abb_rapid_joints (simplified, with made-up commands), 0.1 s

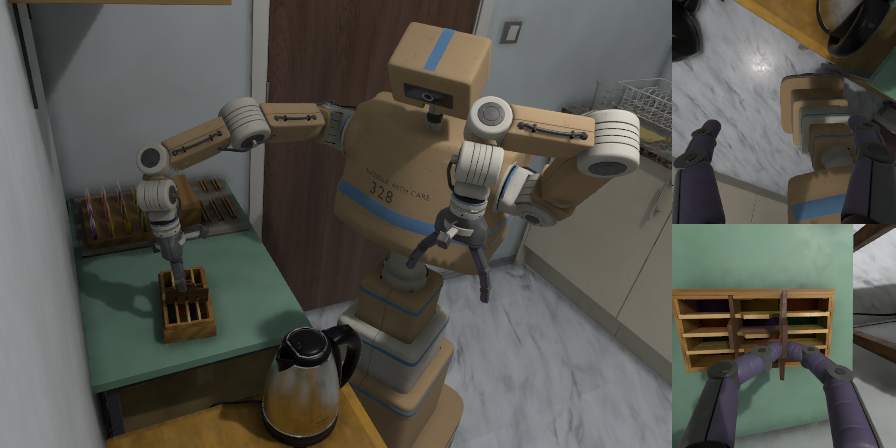R joints 111 4 140 59 65 39 160, 485 -351 105, -7 17 -98, 65 75 9, 0, tips 0 -8 145, 0 7 146. L joints 146 23 -112 101 -84 48 -108, 352 209 339, 0 0 -100, 0 -100 0, 126, tips 0 75 146, 0 -74 147. Torso joints 434. Base. Camera 1147 415 937, -73 -42 -54, -55 83 10
T_ROB_R: MoveAbsJ [110.6,3.6,140.4,59.4,64.7,39.5,160.1], v10, fine, tool0;
T_ROB_R: g_MoveTo 0.0;
T_ROB_R: Set_thumb [0.0,-8.0,144.8];
T_ROB_R: Set_index [0.0,7.0,146.0];
T_ROB_L: MoveAbsJ [146.2,22.8,-111.5,101.3,-83.7,48.0,-108.5], v10, fine, tool0;
T_ROB_L: g_MoveTo 126.1;
T_ROB_L: Set_thumb [0.0,74.6,146.0];
T_ROB_L: Set_index [0.0,-74.0,146.6];
Set_torso [434.1];
Set_base [0.0,0.0,0.0];

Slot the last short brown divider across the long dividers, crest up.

T_ROB_R: MoveAbsJ [109.7,4.0,141.3,56.4,65.6,41.3,158.5], v150, fine, tool0;
T_ROB_R: Set_thumb [0.0,12.7,132.8];
T_ROB_R: Set_index [0.0,-24.5,125.5];
T_ROB_L: MoveAbsJ [146.2,22.7,-111.6,101.2,-83.7,48.0,-108.5], v10, fine, tool0;
